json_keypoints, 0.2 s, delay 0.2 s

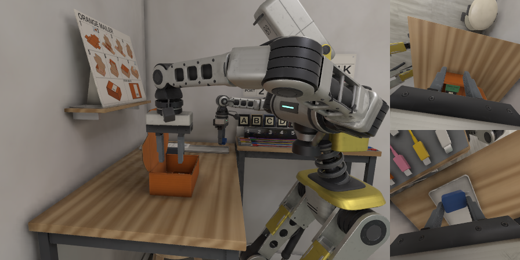R 211 -500 62, 0 0 -100, 45 89 0, 51. L 493 127 162, -2 -8 -100, 97 -26 0, 40. Base. Camera 505 743 349, -12 -98 -18, -99 12 1
{"right": {"points": [211.3, -499.6, 181.7, 195.3, -531.5, 61.7, 227.4, -467.9, 61.7]}, "left": {"points": [496.3, 137.5, 281.4, 522.3, 119.6, 161.8, 464.5, 135.2, 161.9]}, "base": [0.0, 0.0, 0.000]}

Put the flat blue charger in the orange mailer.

{"right": {"points": [254.6, -454.9, 223.3, 249.0, -485.2, 103.4, 260.8, -425.0, 103.3]}, "left": {"points": [496.5, 137.8, 281.1, 522.5, 119.8, 161.5, 464.7, 135.4, 161.6]}, "base": [-0.1, 0.0, 0.000]}
